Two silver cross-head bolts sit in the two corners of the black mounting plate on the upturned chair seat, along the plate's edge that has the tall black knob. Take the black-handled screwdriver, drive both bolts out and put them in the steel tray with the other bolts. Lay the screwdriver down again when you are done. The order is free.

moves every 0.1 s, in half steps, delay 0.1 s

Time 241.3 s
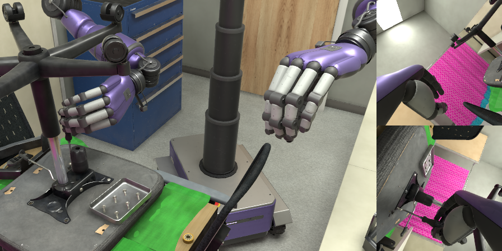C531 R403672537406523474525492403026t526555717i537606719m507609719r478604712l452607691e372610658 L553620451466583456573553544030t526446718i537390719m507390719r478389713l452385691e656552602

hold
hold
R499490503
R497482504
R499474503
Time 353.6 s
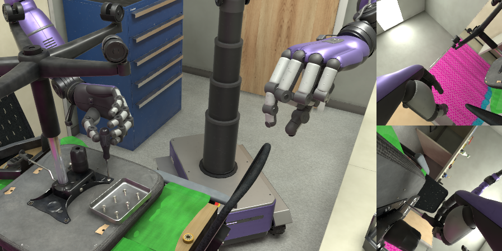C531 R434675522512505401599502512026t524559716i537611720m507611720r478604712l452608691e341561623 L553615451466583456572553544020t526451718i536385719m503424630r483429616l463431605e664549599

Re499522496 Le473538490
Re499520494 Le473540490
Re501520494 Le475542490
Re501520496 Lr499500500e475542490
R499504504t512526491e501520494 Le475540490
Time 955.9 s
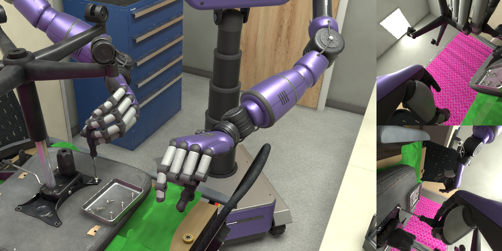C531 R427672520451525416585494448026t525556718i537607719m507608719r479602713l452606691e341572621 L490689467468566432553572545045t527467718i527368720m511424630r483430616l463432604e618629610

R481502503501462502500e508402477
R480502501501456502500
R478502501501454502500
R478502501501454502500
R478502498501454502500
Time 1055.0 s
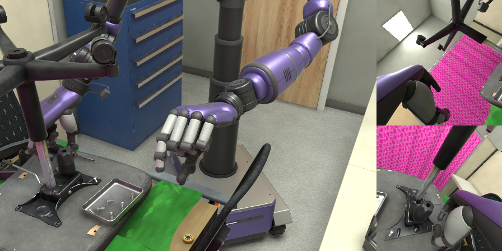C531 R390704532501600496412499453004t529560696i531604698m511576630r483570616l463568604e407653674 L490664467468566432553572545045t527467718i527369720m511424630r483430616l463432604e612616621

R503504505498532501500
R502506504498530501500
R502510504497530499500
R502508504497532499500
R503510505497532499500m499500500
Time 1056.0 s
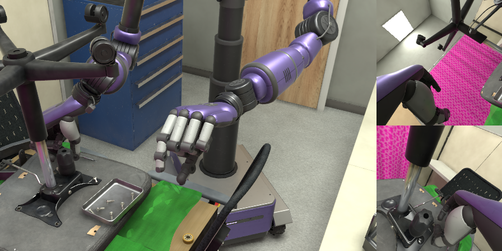C531 R391709533498599488400499510005t529560696i531604698m510576630r483570616l463568604e431661660 L490664467468565432553572545045t527467718i527369720m511424630r483430616l463432604e612616621

R502506504500514500500e523504458
hold
R501500502
hold
hold
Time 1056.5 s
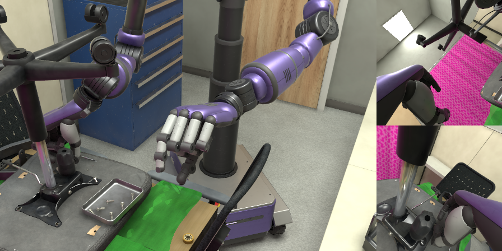C531 R391710533497599488402499518005t529560696i532605698m510576630r483570616l463568604e434662658 L490664467468566432553572545045t527467718i527369720m511424630r483430616l463432604e612616621

R499510503
R499520503
R499522503
R498516501
R499512503m499500500
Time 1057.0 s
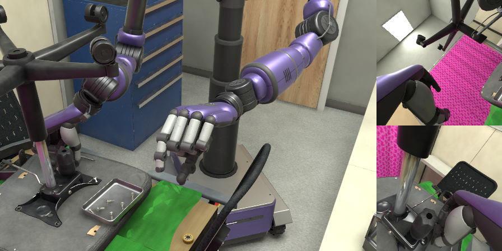C531 R391714533497599488402500518005t529560696i532605698m510576630r483570616l463568604e434662658 L490664467468566432553572545045t527467718i527369720m511424630r483430616l463432604e612616621

R499508503i501500500
R499504503
R501502502m499500500
hold
Ri499500500
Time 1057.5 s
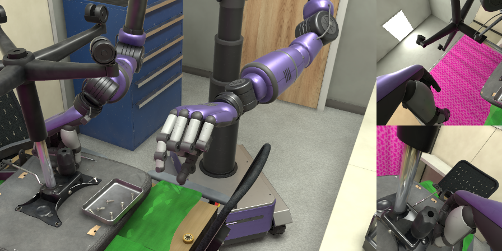C531 R391716534497599488402500518005t529560696i533605698m508576630r483570616l463568604e435662659 L490664467468566432553572545045t527467718i527369720m511424630r483430616l463432604e612616621

hold
hold
R499500503
R499502503i501500500m499500500
hold
R498502501
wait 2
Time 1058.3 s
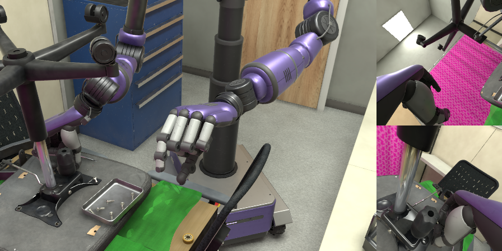C531 R391716534497599488402500518004t529560696i534605698m507576630r483570616l463568604e435662659 L490664467468566432553572545045t527467718i527369720m511424630r483430616l463432604e612616621

Rm499500500
hold
hold
hold
hold
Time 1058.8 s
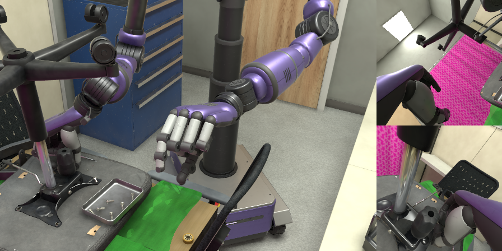C531 R391716534497599488402500518004t529560695i534605698m507576630r483570616l463568604e435662659 L490664467468566432553572545045t527467718i527369720m511424630r483430616l463432604e612616621

R501500502500502504500i501500500m499500500
R501498502502502508500
R503498501502502512500
R503498501501500511500
R502498504501500506500
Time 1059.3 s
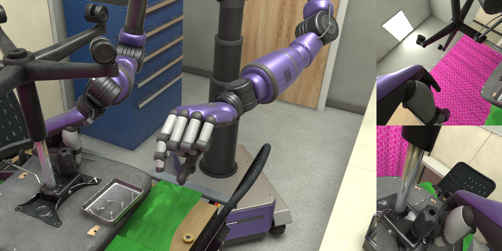C531 R391716533491599489402493519004t529560696i535605698m506576630r483570616l463568604e435662658 L490664467468566432553572545045t527467718i527369720m511424630r483430616l463432604e612616621

Rt500499500
hold
R500500500
Rt500504500i500496500
Rt500505500i501495500
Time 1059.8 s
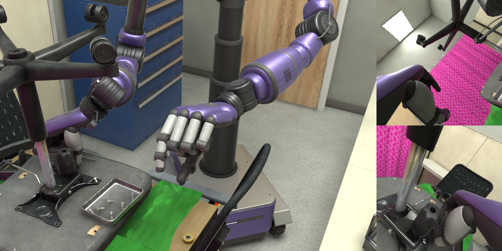C531 R391716533489599490402491519004t529560695i535605698m506576630r483570616l463568604e435662658 L490664467468566432553572545045t527467718i527369720m511424630r483430616l463432604e612616621

hold
Rt500503500i501495499
Rt500502500i500495500m501500500
Rt500502500i499496500
Rt500503500i498502500m502500500
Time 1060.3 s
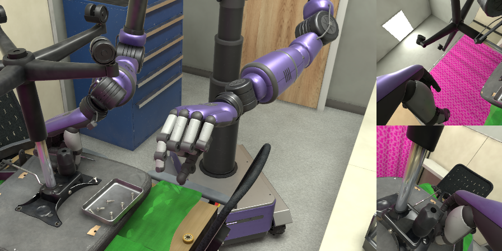C531 R391716533489599490402491519000t530566696i536597698m506576630r483570616l463568604e435662658 L490664467468566432553572545045t527467718i527369720m511424630r483430616l463432604e612616621

Rt499504500i497503500m502500500
Rt500504500
Rt500504500m501500500
Rt500500499i499498499m501500500l500500499
Rt500501499i499495498m501500495r500501496l501501496
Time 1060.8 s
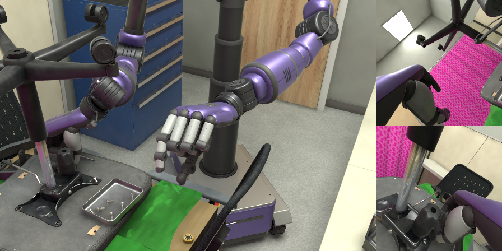C531 R391716533489599490402491519000t529570696i533600698m509576630r483570616l463568604e435662658 L490664467468566432553572545045t527467718i527369720m511424630r483430616l463432604e612616621

Rm501499494r500500495l501501495
Rt501503499m501500494r500500495l502501495
Rm501500494r500500495l501501496
Rm501500494r500501495l501501496
Rt500503498m500500495r500501495l500501496
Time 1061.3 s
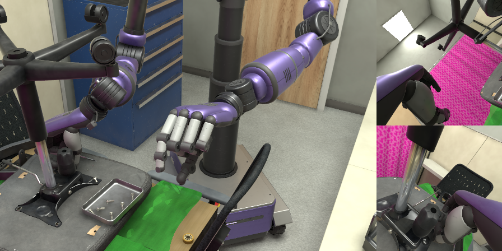C531 R391716533489599490402491519000t529569696i532598697m511576621r483570609l463570598e435662658 L490664467468566432553572545045t527467718i527369720m511424630r483430616l463432604e612616621

Ri500498499m500500495r500501495l500501496
hold
Rm500501496r499502496l500501497
hold
Rm500502498r499502498l500501498
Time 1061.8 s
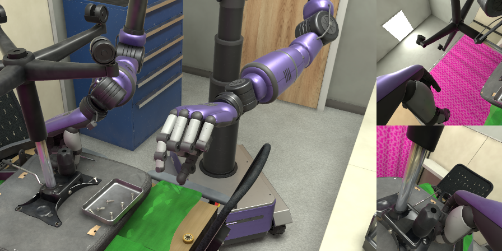C531 R391716533489599490402491519000t529569695i532598697m511576614r483572602l462571592e435662658 L490664467468566432553572545045t527467718i527369720m511424630r483430616l463432604e612616621

hold
hold
R500496504
R500492504
R499486503
R498482501t499502499l501500500
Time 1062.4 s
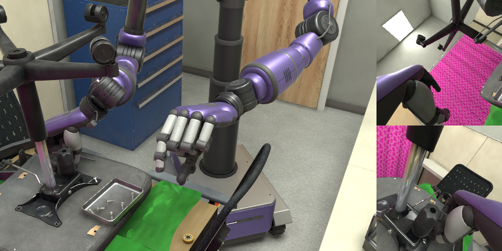C531 R391715534489599490402491519000t529569695i532598697m511578613r482573601l462572591e435662658 L490664467468566432553572545045t527467718i527369720m511424630r483430616l463432604e612616621

R500480500i500499500m500500502r500500501l501499502
R501482502m500499504r500500503l501499503e497496472
R499480503m500499505r500499503l501499503
R499478503t501501500r500499503l501499503
R499478503
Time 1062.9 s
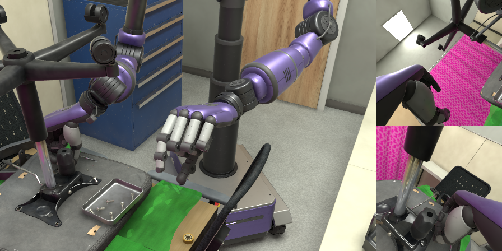C531 R391710534489599489402491519000t528569695i532598698m511577617r483573604l462571594e434662657 L490664467468566432553572545045t527467718i527369720m511424630r483430616l463432604e612616621

R500478500
R498486501t500502499m500500502
hold
hold
hold
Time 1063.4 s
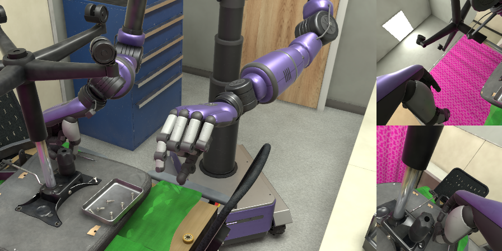C531 R390706534489599490402491519000t528569695i532598698m511576619r483572605l462570595e434662656 L490664467468566432553572545045t527467718i527369720m511424630r483430616l463432604e612616621

R507496510
R514494518
R525492525
R534490525e512502498
R545488521500498500500
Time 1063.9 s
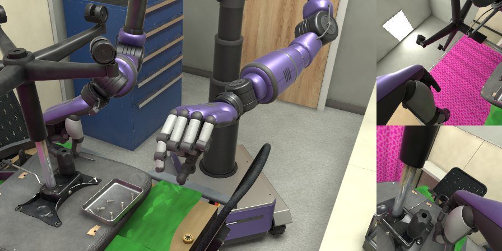C531 R394705537489599489402492519000t528569695i532598698m511577619r483572605l462570595e436662661 L490664467468566432553572545045t527467718i527369720m511424630r483430616l463432604e612616621

R551490516502496499500
R557490508501496497500i500498499
R556490499501494497500t500503499m500500499l501501499
R557490492500494496500i500497499m500501497r500501498e522504465
R557494488502492495500m500501496r500501497l501501498
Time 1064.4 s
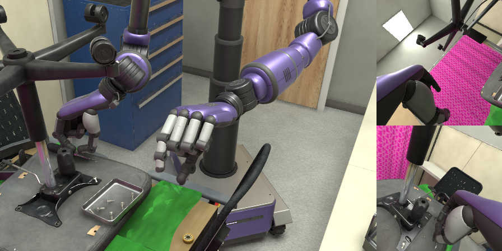C531 R409702539490599488401492515000t528569695i531598697m511577618r483572605l462571595e441663662 L490664467468566432553572545045t527467718i527369720m511424630r483430616l463432604e612616621

R555494484502492495500m500501496r500501496l500501497
R552494479502490495500t501504498
R550494475499488494500t500503498r499501498
R548496475499488494500
R548498472498488492500t500504499m500500499e514498463
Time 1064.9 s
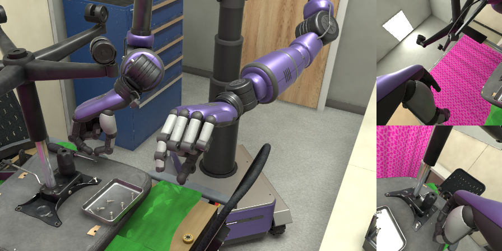C531 R424701534494599488400495507000t528569695i531597698m511578614r482574601l462572592e446664658 L490664467468566432553572545045t527467718i527369720m511424630r483430616l463432604e612616621

R548498470498486492500t501503499m500500501
R544500468498484492500t501502499i500499499m500499502r500500502l501499502
R542502464498484492500m500499503r500499503
R538502461498482492500t500503498i500498499
R537502460498482492500m500501500r500500499
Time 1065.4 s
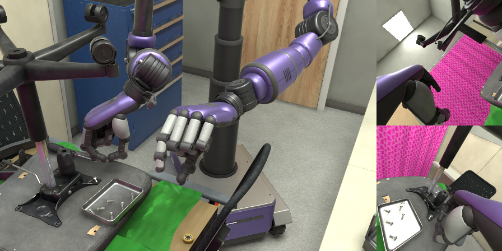C531 R437702524502599488400501493000t528569695i531598697m511577616r482573603l462571594e448663652 L490664467468566432553572545045t527467718i527369720m511424630r483430616l463432604e612616621

R532506458497480490500t500504499i500497499m500501499r500501498l501501499e500496462
R528508455495480491500i501497499m500501498l501501498e494494463
R522508452495478491500r500501498e489494463
R517510450496478488500m500500498e468490458
R510514454496480488500e445486457
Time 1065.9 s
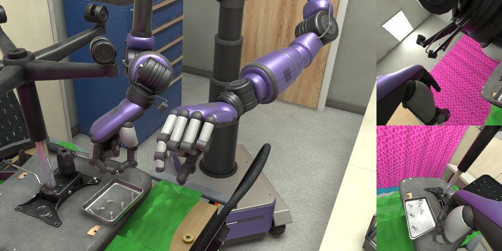C531 R445704511511599489404508474000t528570696i532598698m512578614r483574602l462572592e444662645 L490664467468566432553572545045t527467718i527369720m511424630r483430616l463432604e612616621

R500514457495482491500e451486463
R494512467495484491500
R494508476495486491500
hold
R496500500
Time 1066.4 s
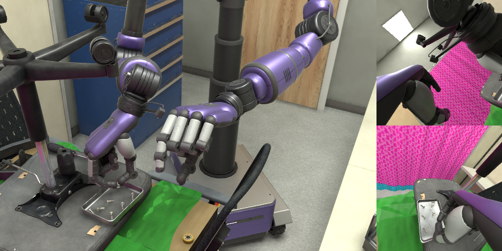C531 R446708502519598491409514460000t528570696i532598698m512577613r483574601l462572592e435660641 L490664467468566432553572545045t527467718i527369720m511424630r483430616l463432604e612616621

hold
Rt501502499i500498500m500500501
Rm500500503r500499502l501499502
Rm500500504
Ri500498499l501499502
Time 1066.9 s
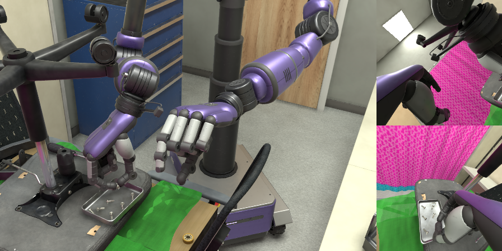C531 R446708502519598489409514460000t528569696i532598698m512577615r483573602l462571593e435660642 L490664467468566432553572545045t527467718i527369720m511424630r483430616l463432604e612616621

hold
hold
hold
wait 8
R501508502
R501516502
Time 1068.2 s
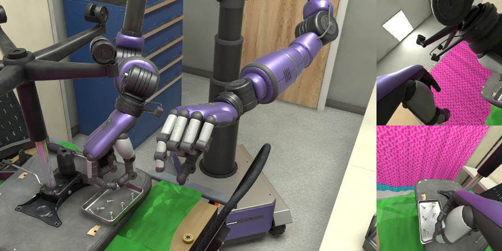C531 R446708502519598489409514460000t528569696i531598698m512577617r483573604l462571594e435660642 L490664467468566432553572545045t527467718i527369720m511424630r483430616l463432604e612616621

R499520503
R498518501
R499514503
R499510503
R499504503
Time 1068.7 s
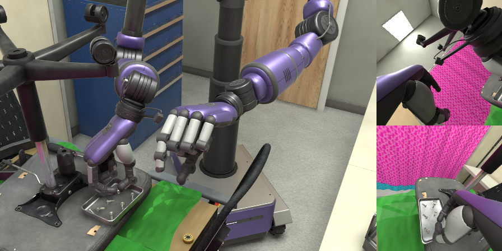C531 R446713502520598490409514460000t529569696i531598698m512577617r483573604l462571594e435661643 L490664467468566432553572545045t527467718i527369720m511424630r483430616l463432604e612616621

hold
hold
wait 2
Rt500501499i500499499
Rt499500500i500499500l500500501
Rt500498500i500502500l500500501
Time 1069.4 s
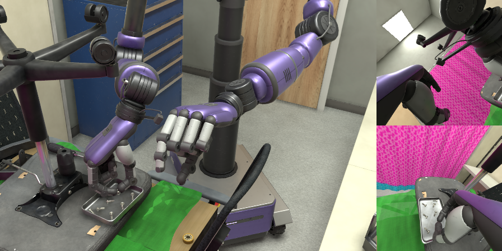C531 R446714502519598489409514460000t528569696i531598698m512577617r483573604l462571594e435661644 L490664467468566432553572545045t527467718i527369720m511424630r483430616l463432604e612616621

Rt500497500i499503500l501500500
Rt501492500i499506500m500500504r500499503l501500503
Ri499504500r500498508l501497505
Rm499500504r500498508l501497505
Rm499500504r500499507l501498505
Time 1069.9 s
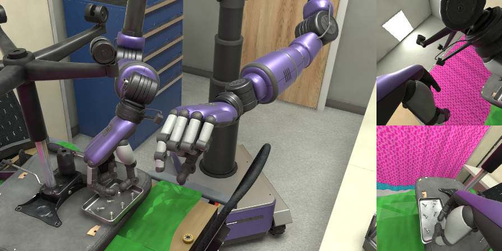C531 R446714502519598489409514460002t529562696i531603698m512577620r483571609l462569598e435661644 L490664467468566432553572545045t527467718i527369720m511424630r483430616l463432604e612616621

hold
Rm500500504r500500503l501500503
Rm500500504l500501502
Rm500500504l500501502
Rm500500504
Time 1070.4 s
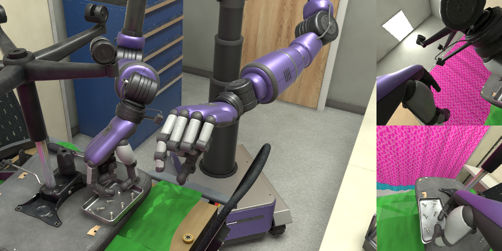C531 R446714502519598489409514460003t529561696i530604698m511576626r483570615l463568603e435661644 L490664467468566432553572545045t527467718i527369720m511424630r483430616l463432604e612616621

R501494502t501497500i500502500m500500504 L502480512
R501486502 L502470512
R501476502t500497500m499500502 L503460510
R499468503 L505450509e526454464
R498468505501502502500m499500500 L507444510502500499500e537438455
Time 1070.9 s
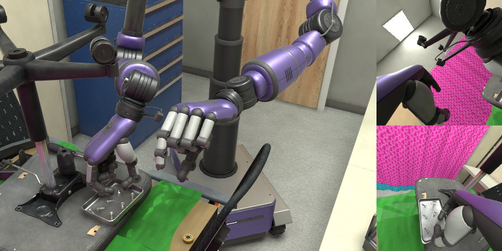C531 R446710502519597489409514460007t530558696i531606698m511576630r483570615l462568604e436661643 L491660468468565431552573545045t527467718i527369720m511424630r483430616l463432604e618611616

R499476507503508501500 L515442510e537436455
R499482512503514501500 L516444512e534444466
R494486514504520503500i501500500 L520444512503502496500e533452473
R492488518505524502500m499500500 L521446514e535456477
R490490519506526503500 L524446515e537458480
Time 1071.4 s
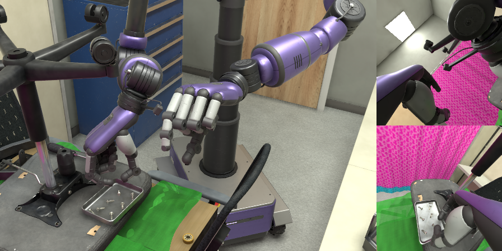C531 R445705504517598488405513472008t529557696i531606698m510576630r483570615l462568604e441661640 L495647471470566431552572546045t527467718i527369720m511424630r483430616l463432604e633597608

R490492519506526503500 L529452516e539462484
R490494519506526503500 L532452517e541466487
R486494521508528502500 L534456518e543468491
R485496519509530504500 L537460519e542470494
R486496516509530504500 L538462520e544472497
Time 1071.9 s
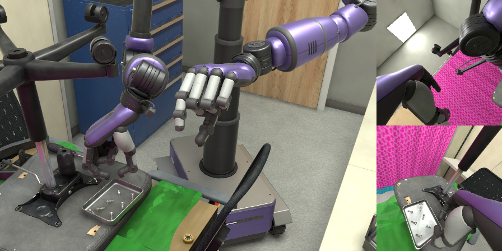C531 R442703509512599489401512498008t529557696i532606698m510576630r483570615l462568604e449661635 L504636476470566432552572546045t527467718i527369720m511424630r483430616l463432604e648587605

R487498518509530504500 L540464520e543476500
R486496516506530503500e552488449 L541468521e544478502
R483496516507532505500e587488451 L541470521e545478503
R486498516507532505500e611482450 L544472522
R489500517507532505500m499500500e610474448 L547474520
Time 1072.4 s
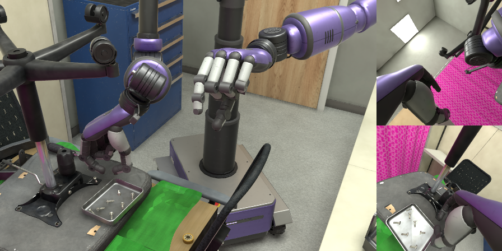C531 R437702513508599492404510527008t529557696i532606698m510576630r483570615l462568604e466659628 L515628481469566432553572546045t527467718i527369720m511424630r483430616l463432604e662580606

R486500516508534507500e599468443 L547476520
R483502516507534510500e587464438 L545478521
R485502515507534510500i501500500m499500500e576460435 L545480521
R485502515507536510500e567456430 L548482522
R483502511506536508500m499500500e556452427 L549484524
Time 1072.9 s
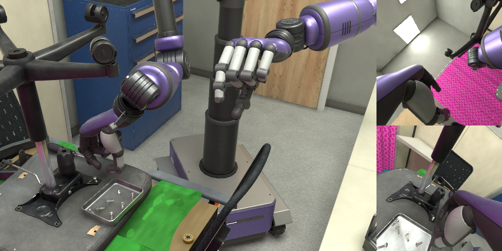C531 R433703517503600496417505556008t529557696i533606698m508576630r483570615l462568604e488651617 L529622487470566432553572546045t527467718i527369720m511424630r483430616l463432604e677576610

R482504509508534507500e545450424 L550486521
R481506508508534507500e536448419 L549486519
R480506506508536507500e525444414 L550488521
R484508500508534507500e513444414 L547488520
R486506494507532505500e502442415 L543490520
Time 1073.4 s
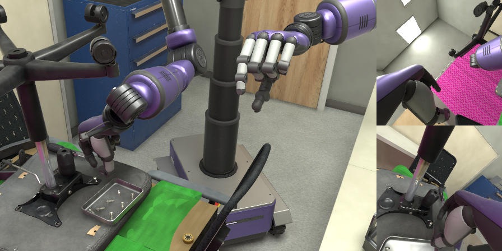C531 R427705520499600502440498580008t529557696i533606698m508576630r483570615l462568604e497640601 L542619493470566432553572546045t527467718i527369720m511424630r483430616l463432604e690573616

R489506492506526506500e494448424 L535494515
R494504492505520504500e489456438 L526494511e518492508
R497502495501512502500m499500500e489468454 L518494508e508488502
Le498494496
R496496502498500501500
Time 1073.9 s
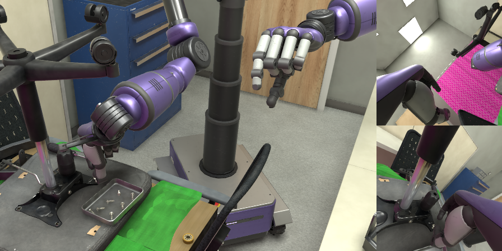C531 R425707518497600507457493590008t529557696i533606698m507576630r483570615l462568604e497632590 L550618496469566432553572546045t527467718i527369720m511424630r483430616l463432604e696570619

hold
hold
Ri501500500m499500500
R499500503
R499510503
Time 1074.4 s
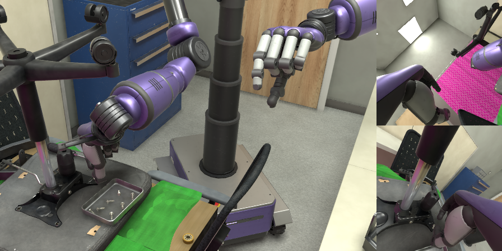C531 R425707518497600506457493590008t529557696i534606698m507576630r483570615l462568604e498632590 L550618496469567432553571546045t527467718i527369720m511424630r483430616l463432604e696570619

R499520503e476498485 L499498503
R499524503e471502488
R499522503e471502488
R501518502e476500488
R501512502e479498486
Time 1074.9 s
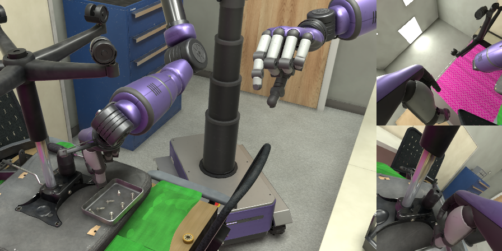C531 R425712518496600507457492590008t529557696i534606698m506576630r483570615l462568604e494635592 L550618496469567432553571546045t527467718i527369720m511424630r483430616l463432604e696570619

R499506503
hold
hold
hold
hold
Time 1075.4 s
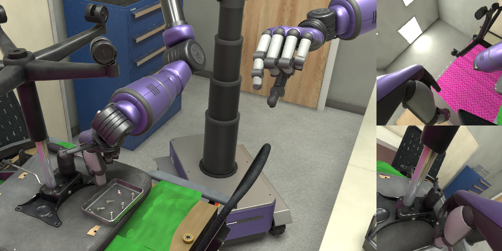C531 R425713518497600505457494590007t529558696i534606698m506576630r483570615l462568604e494635592 L550618496469567432553571546045t527467718i527369720m511424630r483430616l463432604e696570619

hold
hold
Rt501500500
hold
hold
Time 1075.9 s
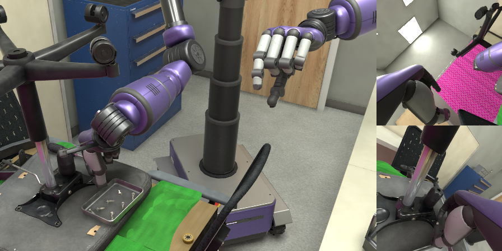C531 R425713518497600505457494590007t529558696i534606698m506576630r483570615l462568604e494635592 L550618496469567432553571546045t527467718i527369720m511424630r483430616l463432604e696570619

hold
hold
Rt500499500
Rm499500500
hold
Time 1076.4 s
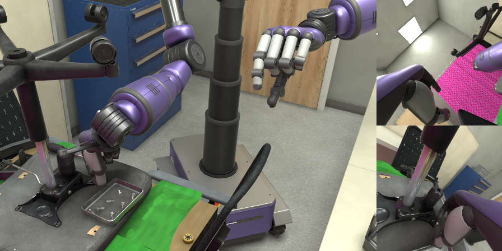C531 R425713518497600505457494590007t529558696i534606698m506576630r483570615l462568604e494635593 L550618496469567432553571546045t527467718i527369720m511424630r483430616l463432604e696570619

hold
hold
hold
hold
Ri501500499
